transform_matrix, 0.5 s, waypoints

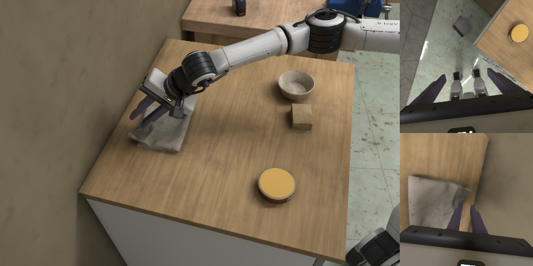R 677 -636 32, 50 -44 -75, 56 -49 67, 24. L 372 -31 179, 0 0 -100, 0 -100 0, 128. Camera 799 13 730, -26 -58 -77, -88 47 -6
right matrix: 0.656 0.562 0.504 0.677 0.755 -0.490 -0.436 -0.636 0.002 0.666 -0.746 0.032; gripper: 0.024
left matrix: 1.000 0.001 0.000 0.372 0.001 -1.000 0.000 -0.031 0.000 0.000 -1.000 0.179; gripper: 0.128

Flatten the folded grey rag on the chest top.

right matrix: 0.661 0.614 0.432 0.631 0.751 -0.536 -0.387 -0.621 -0.006 0.580 -0.815 0.093; gripper: 0.064
left matrix: 1.000 0.000 0.000 0.371 0.000 -1.000 -0.001 -0.031 0.000 0.001 -1.000 0.179
